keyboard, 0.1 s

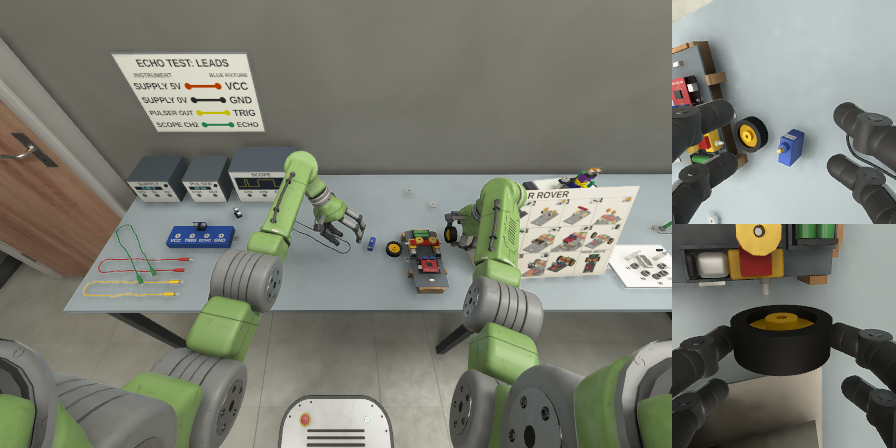R 398 697 505, -1 97 25, -1 -25 97, 51, tips 19 -34 146, 18 33 147, -18 45 147, -18 -45 147. L 36 640 455, 49 85 -19, -82 52 23, 58, tips 18 36 146, 18 -37 146, -18 -37 147, -18 37 147. Base. Head 0 52. Camera 1598, 0 79 62, 100 0 0

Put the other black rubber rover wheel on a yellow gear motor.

R> f11 x14 L> x1
